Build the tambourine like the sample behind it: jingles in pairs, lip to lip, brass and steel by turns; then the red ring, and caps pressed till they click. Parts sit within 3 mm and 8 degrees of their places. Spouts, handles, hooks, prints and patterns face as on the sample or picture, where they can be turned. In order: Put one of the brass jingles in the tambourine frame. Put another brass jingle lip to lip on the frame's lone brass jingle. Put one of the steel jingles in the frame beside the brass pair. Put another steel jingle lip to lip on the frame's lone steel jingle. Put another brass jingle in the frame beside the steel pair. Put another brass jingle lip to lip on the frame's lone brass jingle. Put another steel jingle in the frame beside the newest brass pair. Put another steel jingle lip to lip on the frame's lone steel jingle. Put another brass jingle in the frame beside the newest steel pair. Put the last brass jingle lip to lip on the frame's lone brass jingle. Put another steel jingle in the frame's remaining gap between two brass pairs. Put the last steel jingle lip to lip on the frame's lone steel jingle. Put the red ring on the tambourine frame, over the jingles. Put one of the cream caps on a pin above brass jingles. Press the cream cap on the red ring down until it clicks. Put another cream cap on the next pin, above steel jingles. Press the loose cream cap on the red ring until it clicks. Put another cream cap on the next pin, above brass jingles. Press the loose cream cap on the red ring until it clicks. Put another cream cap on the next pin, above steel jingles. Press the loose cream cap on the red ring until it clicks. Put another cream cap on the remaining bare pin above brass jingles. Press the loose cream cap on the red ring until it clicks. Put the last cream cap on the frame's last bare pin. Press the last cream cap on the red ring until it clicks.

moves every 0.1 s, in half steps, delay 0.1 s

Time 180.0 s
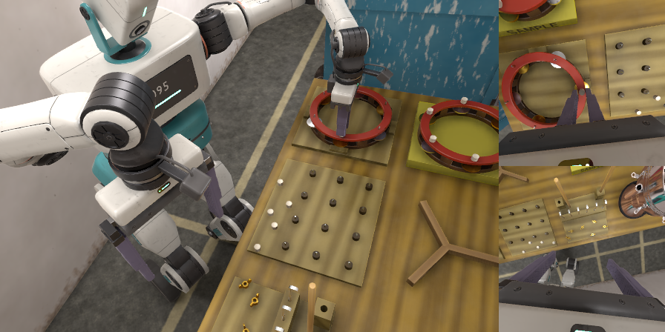C550 R461627322500600500430500428128e388577331 L543688434500600500462500408020e532622509

L500500500500500500487
hold
hold
hold
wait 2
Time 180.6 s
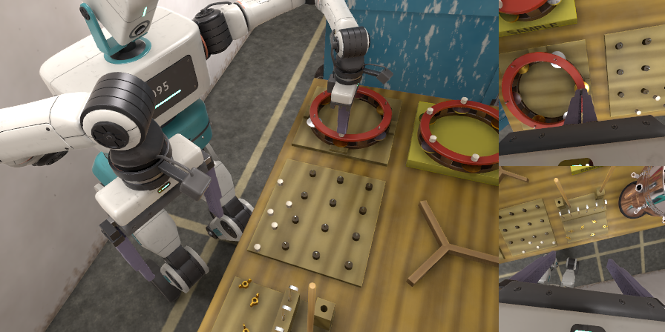C550 R461627322500600500430500428128e388577331 L543688434500600500462500408004e532622509

L500502500
L500510500
L500520500
L500526500
L501534502
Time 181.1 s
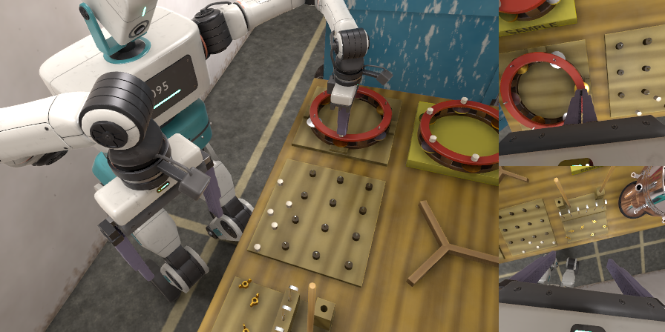C550 R460627323500600500430500428128e388577331 L543689434501600499462500408004e532622509

L501534502
hold
hold
hold
L501512502
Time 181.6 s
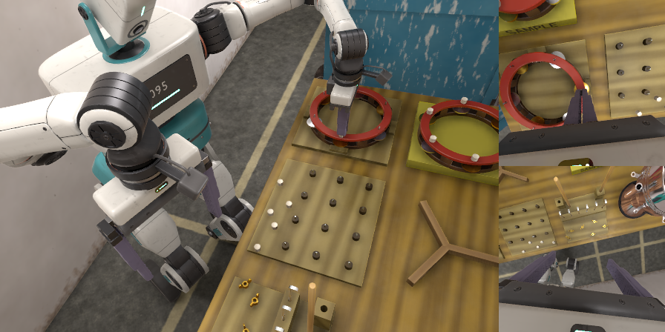C550 R460627323500600500430500428128e388577331 L543689434501600500462500408004e532623509

L496494500
L473484483
L446480464499500498524e511482471
L427496451e516478459
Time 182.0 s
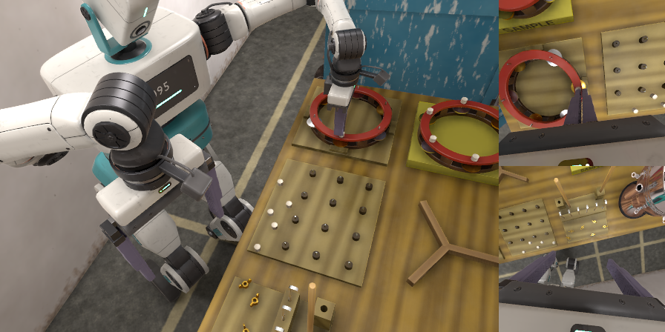C550 R461627322500600500430500428128e388577331 L537686430500600500462500408004e533621505

L419514444e520484446
L414520442e521484434
L413520441
L413520441
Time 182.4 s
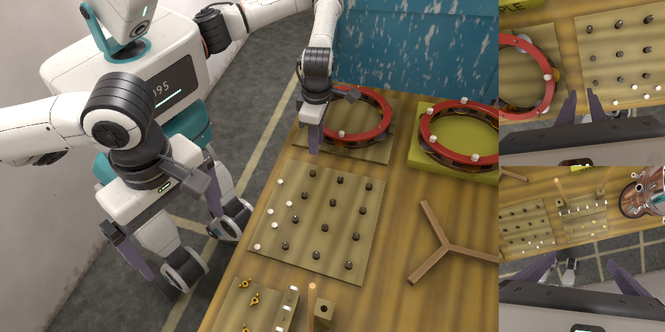C550 R461627322500600500430500428128e388577331 L519690418501600500462501408028e538617490

L415522444
L422520449
L435518456
L456522469
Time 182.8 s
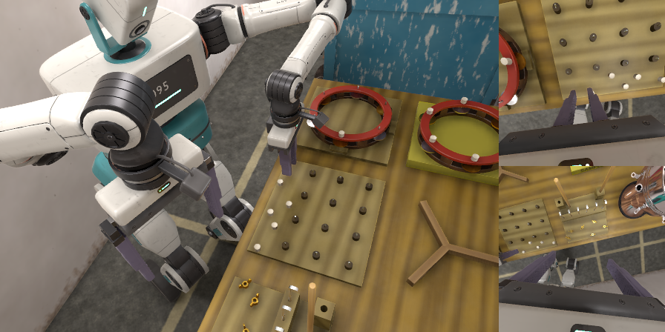C550 R461627322500600500430500428128e388577331 L502694407501600500462501408028e539617471

L478526485e499504473
L492516493
hold
L500500500498500501500
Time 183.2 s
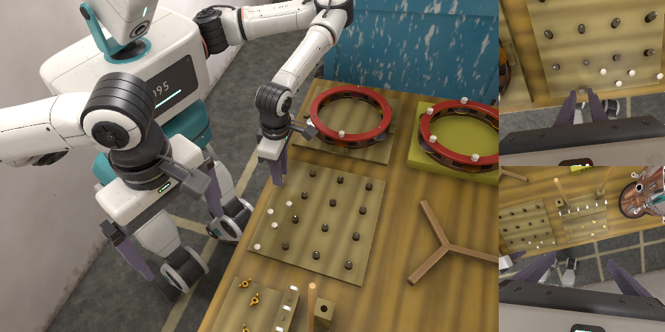C550 R461627322500600500430500428128e388577331 L499698405501600500462500408028e539617467

hold
hold
L500512500
L500524500
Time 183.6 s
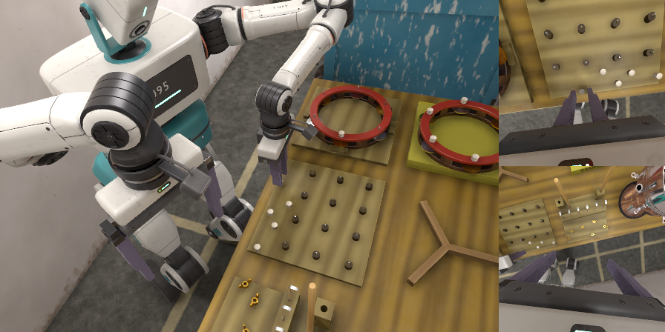C550 R461627322500600500430500428128e388577331 L499699405500600500462500408028e539618468

L500526500
L500522500
L500512500
L500504500
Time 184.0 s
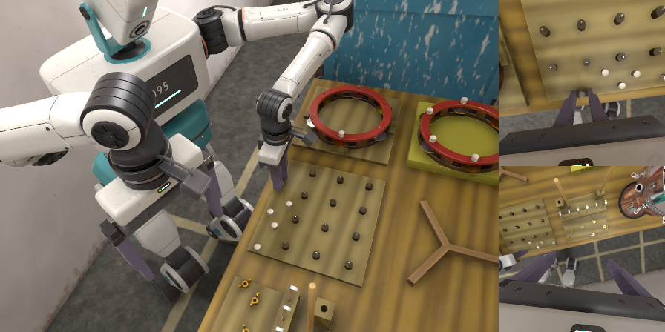C550 R461627322500600500430500428128e388577331 L499703405500600500462500408028e539620467

hold
L500500500500500500472
hold
hold
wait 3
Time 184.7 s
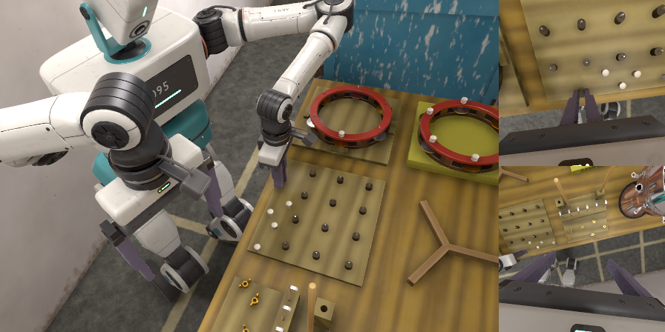C550 R461627322500600500430500428128e388577331 L499703405500600500462500408014e539620467

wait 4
L500480500
L500456500
L503436501
L510432506
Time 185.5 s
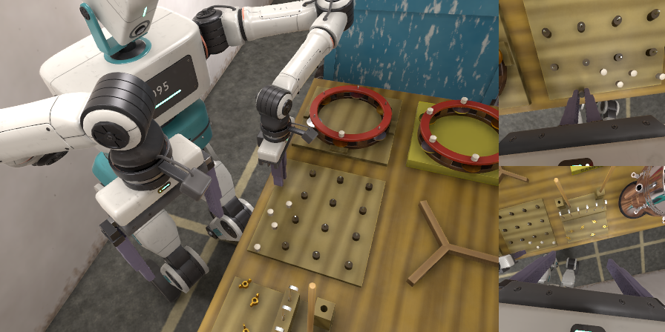C550 R461627322500600500430500428128e388577331 L499697405500600499462500408014e539617468

L537450518
L567474531e500494566
L586490540e498504579
L593496545e494512576
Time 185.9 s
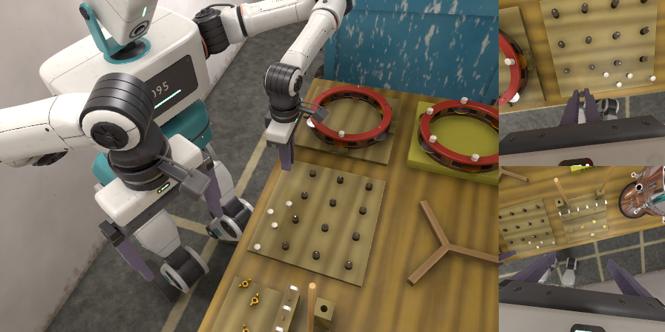C550 R461627322500600500430500428128e388577331 L510687410500600499462499408014e539615482

L597496545e492518573
L598496546e489516563
L597498547e487510555
L597498545
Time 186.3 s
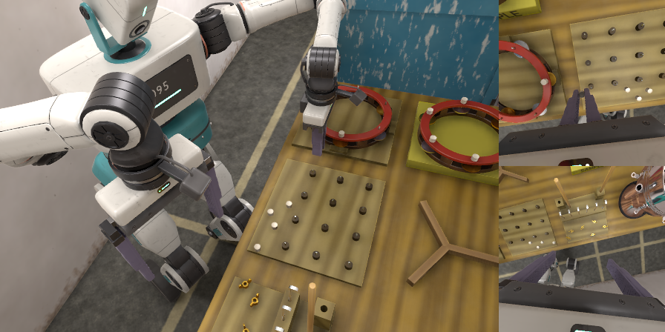C550 R461627322500600500430500428128e388577331 L531687420500600499462499408014e536618497

L597496545
L596496546
L596498546
L595498544
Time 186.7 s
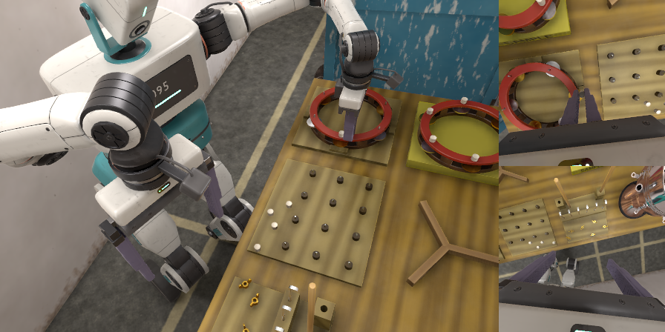C550 R461627322500600500430500428128e388577331 L552686430500600499462499408014e534621504

L582498537
L562500530
L539510517
L521518509
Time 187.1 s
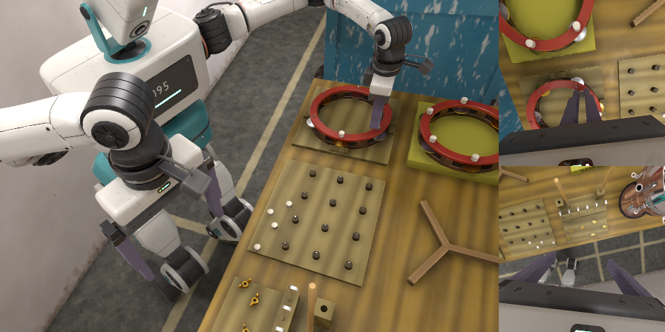C550 R461627322500600500430500428128e388577331 L568686437500600499462499408014e534622504

L508514502
hold
L500500500
hold
hold
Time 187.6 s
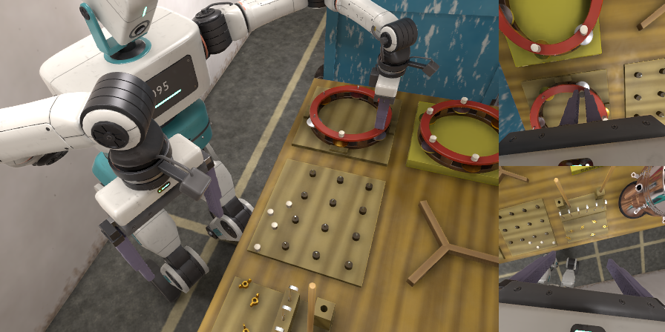C550 R461627322500600500430500428128e388577331 L569688438500600500462500408014e534622504

L499502498
L499504498
L500508500
L500512500
L500514500
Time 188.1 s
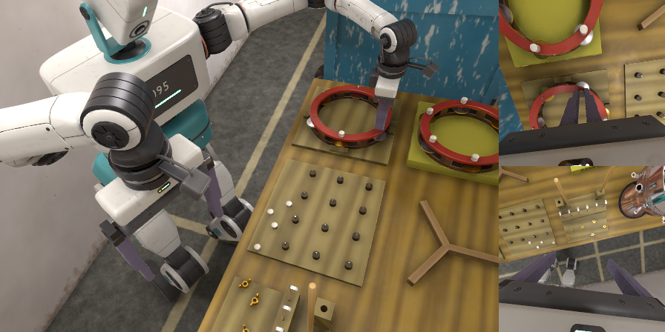C550 R461627322500600500430500428128e388577331 L569690438500600500462500408014e534623504

L500512500
L500506500
L500502500
hold
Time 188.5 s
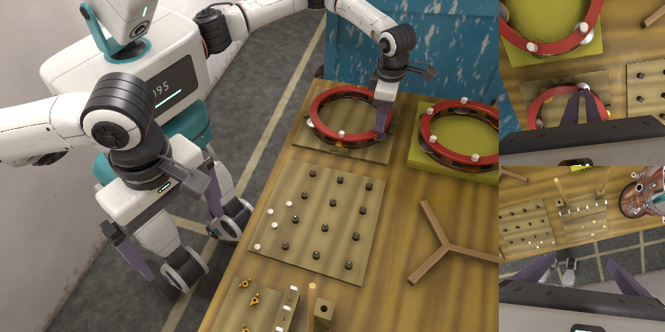C550 R461627322500600500430500428128e388577331 L569692438500600500462500408014e534623504

hold
L500502500500500500510
L500502500500500500506
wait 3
L500498500
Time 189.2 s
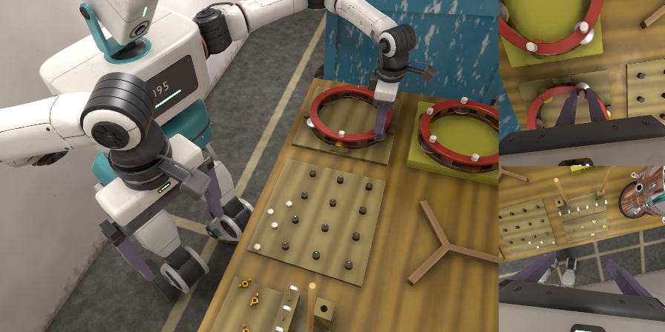C550 R461627322500600500430500428128e388577331 L569692438500600500462500408020e534623504

L500494500e501492497
L500486500e501490497
L500482500e501494497
L500482500e501496497
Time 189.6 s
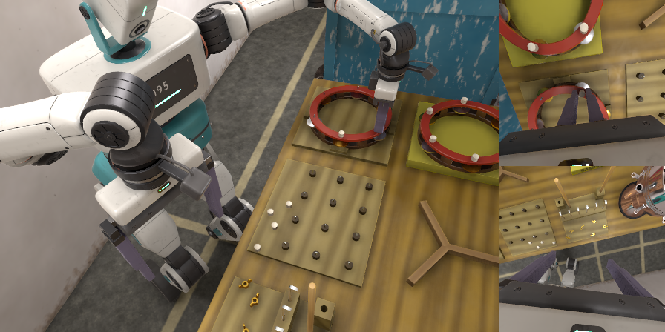C550 R461627322500600500430500428128e388577331 L569690438500600500462500408020e534622504

L500488500e501496497
L500494500
hold
hold
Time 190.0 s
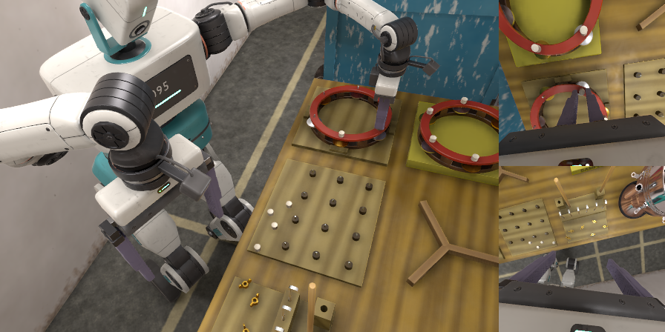C550 R461627322500600500430500428128e388577331 L569688438500600500462500408020e534621504

L500500500500500500487
hold
hold
hold
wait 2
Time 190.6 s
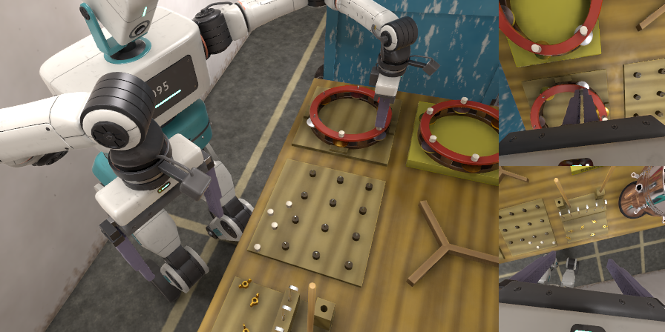C550 R461627322500600500430500428128e388577331 L569688438500600500462500408004e534621504

L500506500
L500512500
L501518502
L501522502
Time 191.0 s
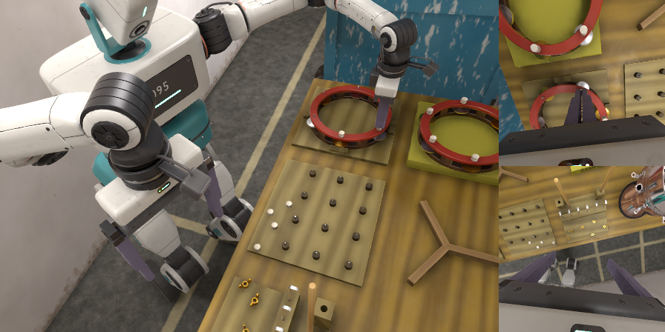C550 R461627322500600500430500428128e388577331 L569689438501600499462500408004e534622504

L501530502
L501536502
L501538502
hold
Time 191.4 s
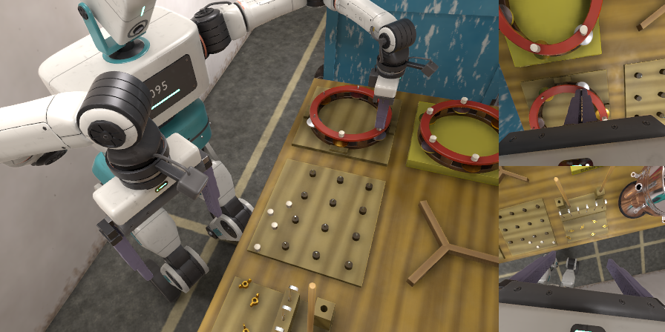C550 R460627323500600500430500428128e388577331 L569689438501600499462500408004e534622505

hold
L501518502
L497500499
L480484484
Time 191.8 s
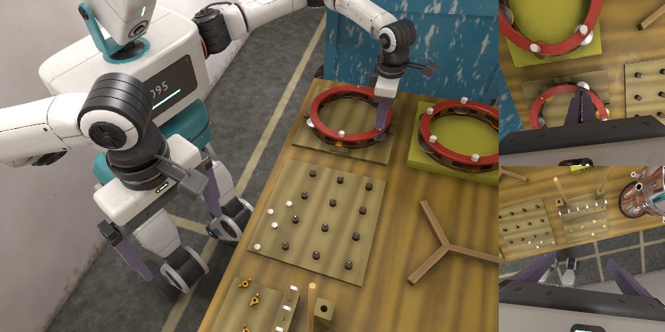C550 R461628322500600500430500428128e388577331 L569689438500600500462500408003e534622504

L457474467500500500525
L439484451
L427504442
L421512439e510486465
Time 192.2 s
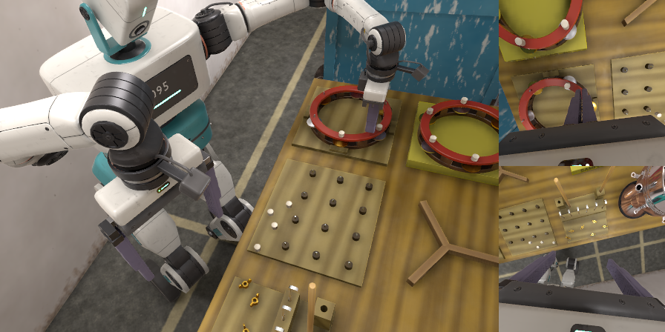C550 R461627322500600500430500428128e388577331 L557686428501600500462500408011e535621500

L418512438
L420512437
L420514437
L421514439
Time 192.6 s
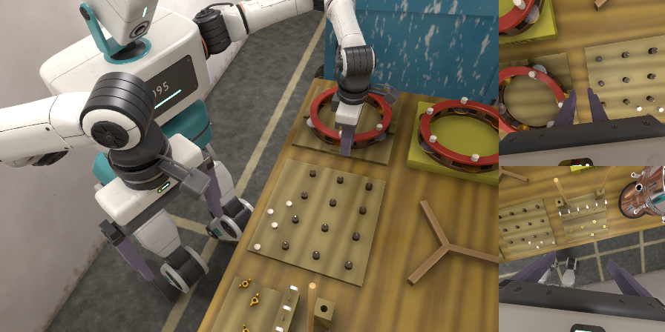C550 R461627322500600500430500428128e388577331 L539689414501600500462501408028e538618489

L421514439
L420514437e505492426
L422512436e502490424
L421512439e497494420
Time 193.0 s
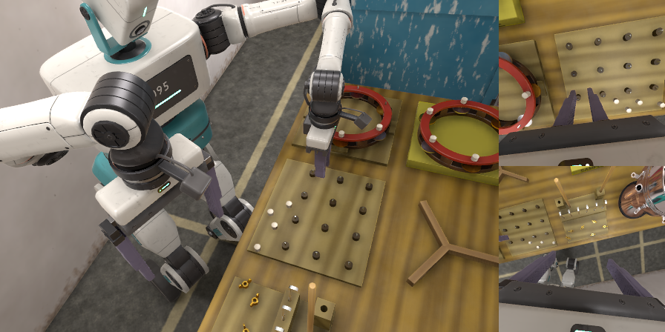C550 R461627322500600500430500428128e388577331 L522692401501600500462501408028e539617473

L422514440e493498421
L429512445
L442512452
L462518468
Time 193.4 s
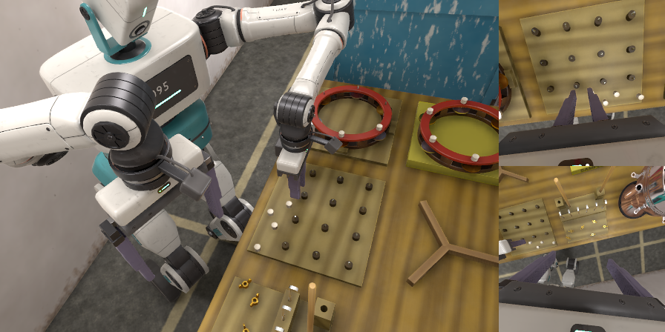C550 R461627322500600500430500428128e388577331 L507695389501600501462501408028e537617456

L480522484
L492516493
hold
hold
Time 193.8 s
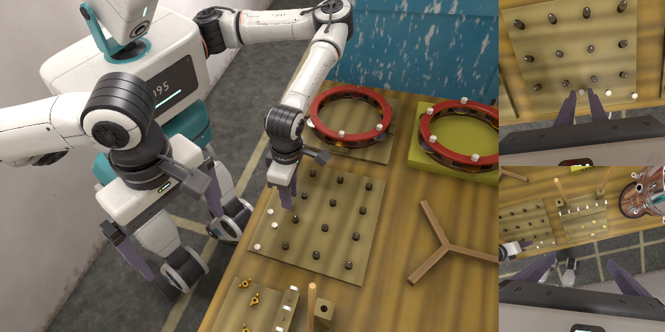C550 R461627322500600500430500428128e388577331 L504698387500600500462500408028e536618453

hold
L501512502
L498524501
L500526500
L500522500
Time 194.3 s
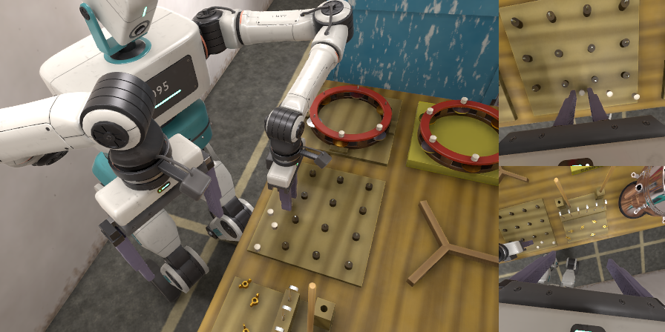C550 R461627322500600500430500428128e388577331 L504701387500600500462500408028e536620453

hold
L500504500
hold
L500500500500500500471
hold
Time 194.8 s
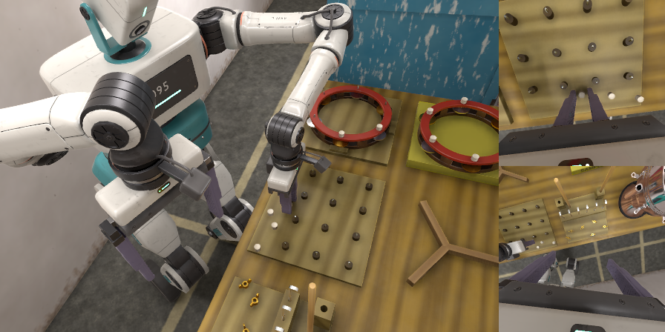C550 R461627322500600500430500428128e388577331 L504703387500600500462500408028e536621453

hold
hold
hold
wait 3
L500480500
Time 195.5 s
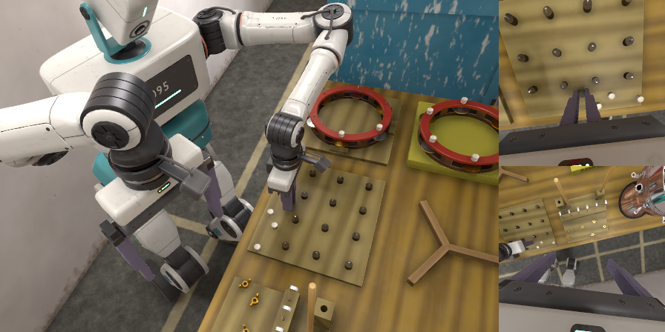C550 R461627322500600500430500428128e388577331 L504703387500600500462500408014e536621453

L500458500
L501440502
L506434506
L524446523e505470538
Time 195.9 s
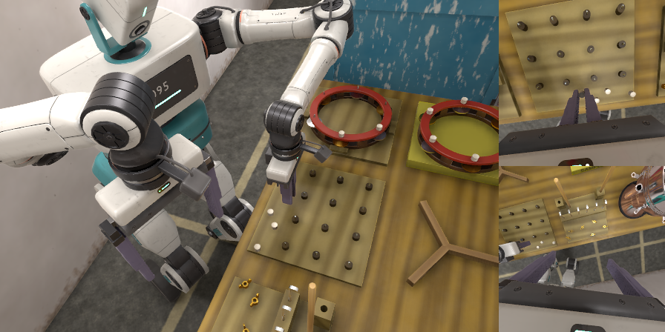C550 R461627322500600500430500428128e388577331 L504691387501600500462500408014e536616455

L545468544
L560486560
L568496570
L574498573
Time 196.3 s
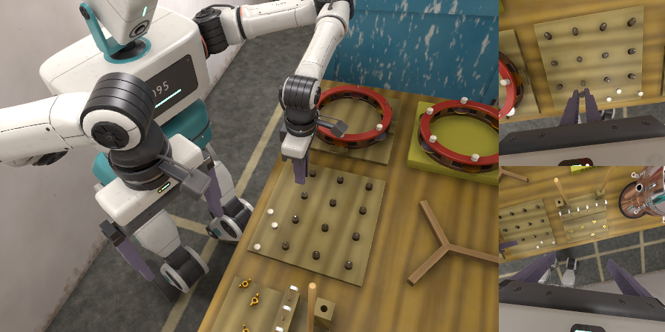C550 R461627322500600500430500428128e388577331 L516687399500600499462500408014e539615471

L574498573
L574498573
L573498574e488508582
L573498574e484508579
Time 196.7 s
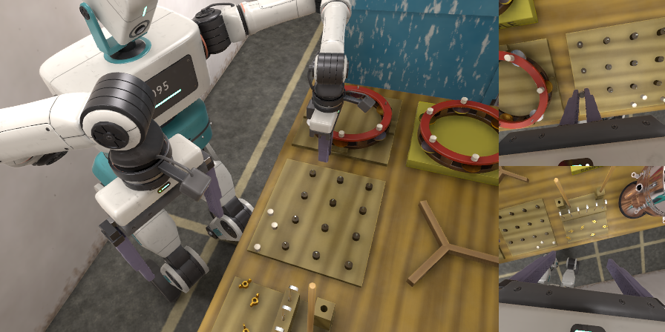C550 R461627322500600500430500428128e388577331 L533687415500600499462499408014e538618491

L573498572e483512569
L573500572e482516562
L573500574e479512557
L574498573
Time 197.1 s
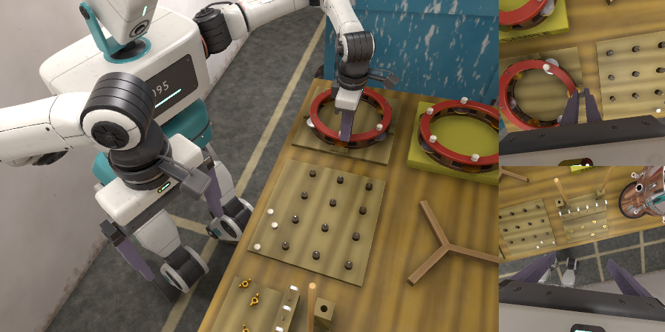C550 R461627322500600500430500428128e388577331 L548686431500600500462500408014e533621505

L573498572
L574498573
L573498574
L572498573
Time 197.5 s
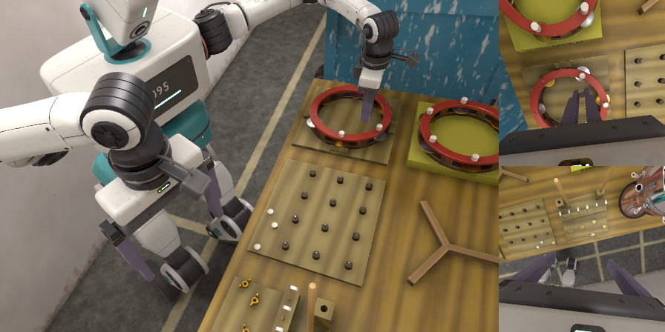C550 R461627322500600500430500428128e388577331 L565686447500600499462499408014e529624514

L570498569
L559500559
L546502543
L529512528
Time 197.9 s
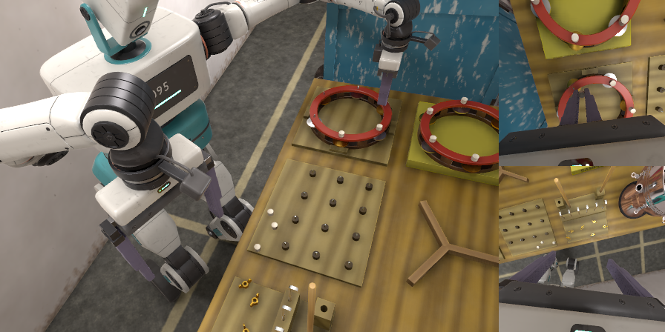C550 R461627322500600500430500428128e388577331 L577686460500600500462500408014e528625516

L515520515
L506514506500500500500
hold
hold
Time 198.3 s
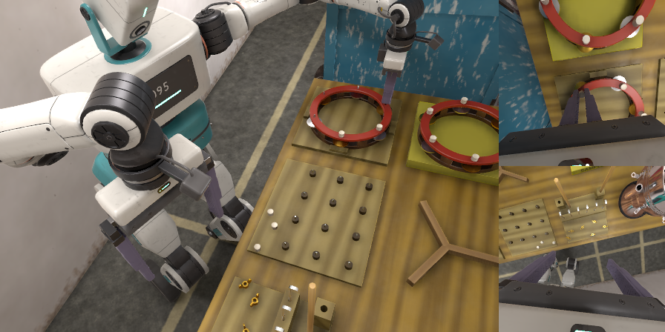C550 R461627322500600500430500428128e388577331 L579688462500600500462500408014e528625517

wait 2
L500502500
L502506499
L502510499
L500512500
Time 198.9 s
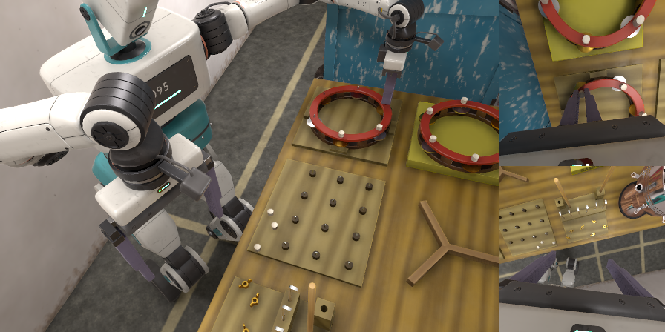C550 R461627322500600500430500428128e388577331 L580690462500600500462500408014e528625516

L500512500
L500510500
L500506500
hold
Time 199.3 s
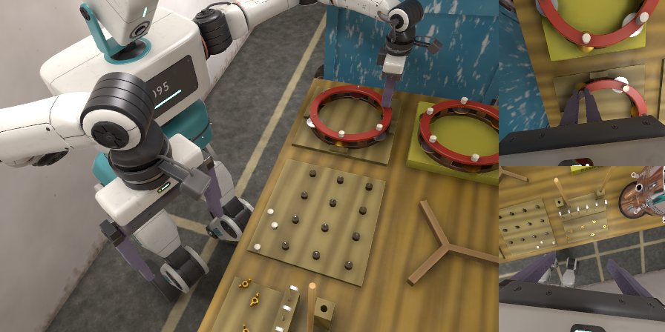C550 R461627322500600500430500428128e388577331 L580692462500600500462500408014e528626516

L500502500
hold
L500502500500500500510
L500502500500500500506
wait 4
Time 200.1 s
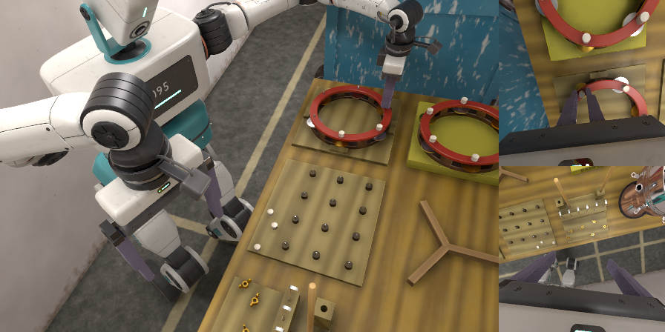C550 R461627322500600500430500428128e388577331 L580692462500600500462500408020e528626517

L500498500
L500490500
L500482500
L500480500
L500484500
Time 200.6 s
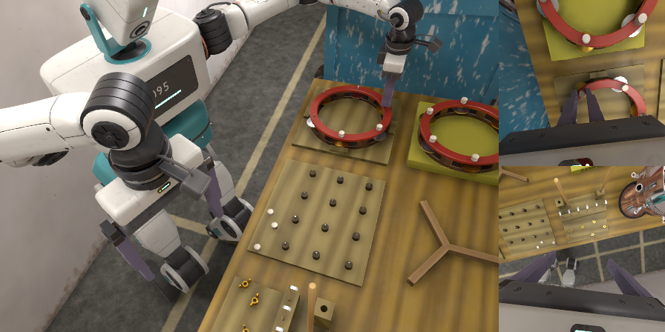C550 R461627322500600500430500428128e388577331 L579689462500600500462500408020e528626517

hold
L500498500
L500500500500500500487
hold
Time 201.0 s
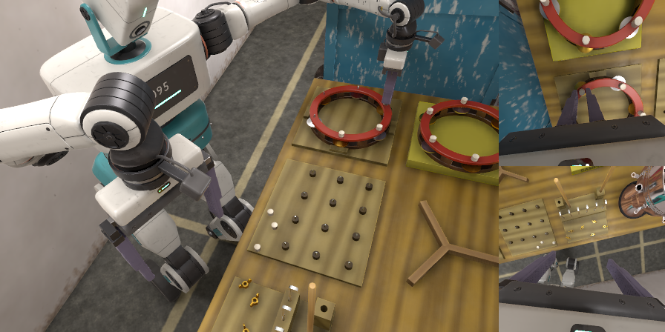C550 R461627322500600500430500428128e388577331 L580688462500600500462500408020e528625516

hold
hold
L500502500
L500508500
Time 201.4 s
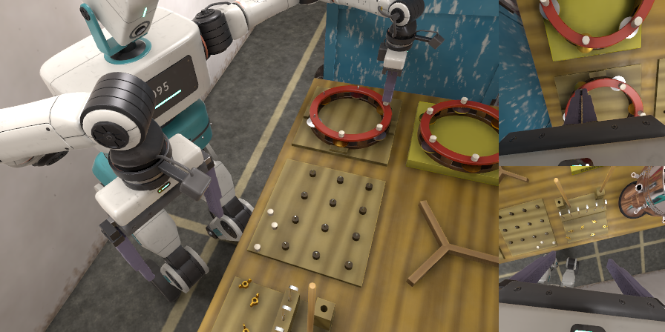C550 R461627322500600500430500428128e388577331 L580688462500600500462500408004e528625517

L500516500
L500520500
L500528500
L501534502
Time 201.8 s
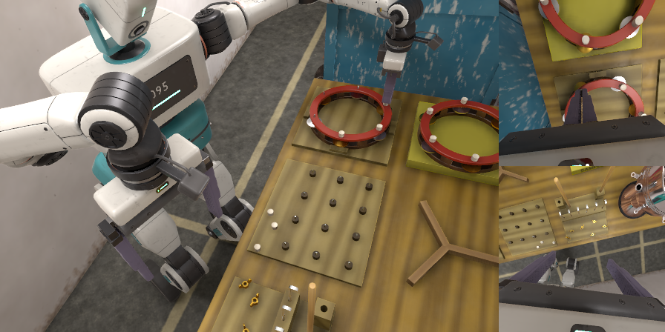C550 R460627322500600500430500428128e388577331 L579689462501600499462500408004e528626517

L501540502
hold
hold
hold
L501518502e499494498
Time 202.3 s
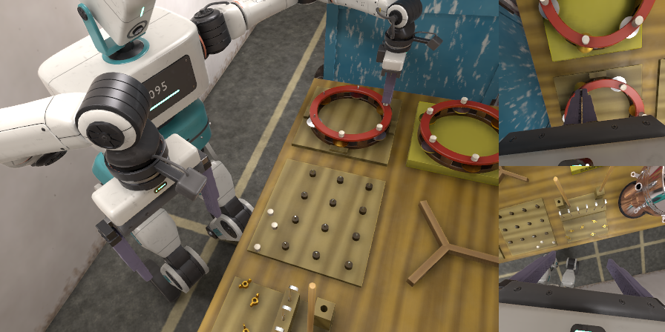C550 R460627322501600500430500428128e388577331 L579689462501600499462500408004e528626517

L496496497
L477482478
L454470457
L435478440
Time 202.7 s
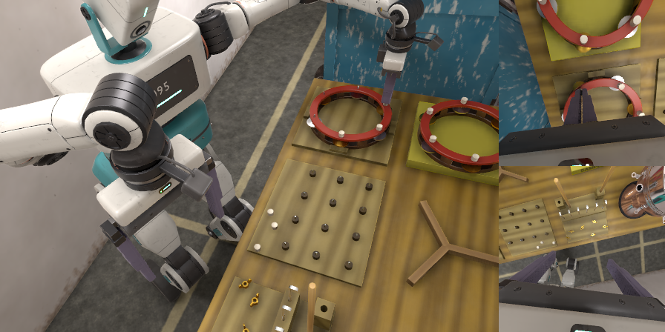C550 R461627322500600500430500428128e388577331 L576687459500600500462500408004e528624516

L424496428500500500524
L418506424
L418504424
L418504426e517486465
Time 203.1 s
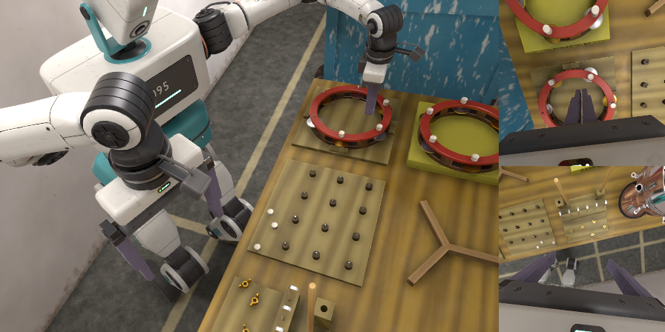C550 R461627322500600500430500428128e388577331 L559685444501600500462501408016e530623512

L418504426e520482457
L418504426e521482447
L418506426
L420504425
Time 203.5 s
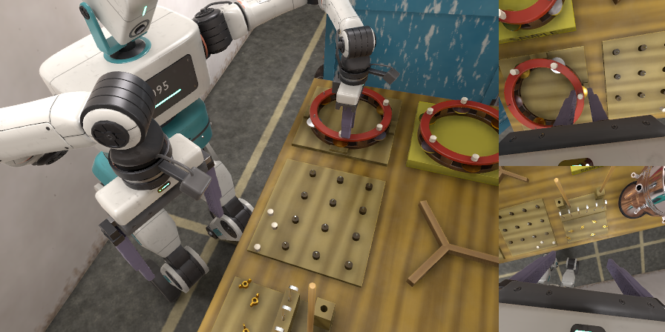C550 R461627322500600500430500428128e388577331 L542686428501600500462501408028e535619500

L418504424
L418504424
L418504426e510482410
L418504426e506482410
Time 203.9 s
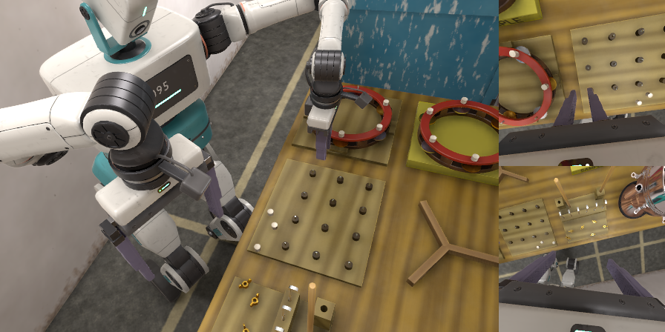C550 R461627322500600500430500428128e388577331 L524687411501600500462501408028e539616482

L420504425e499488402
L420504425e493492399
L418506426e486494400
L423504430e478490405
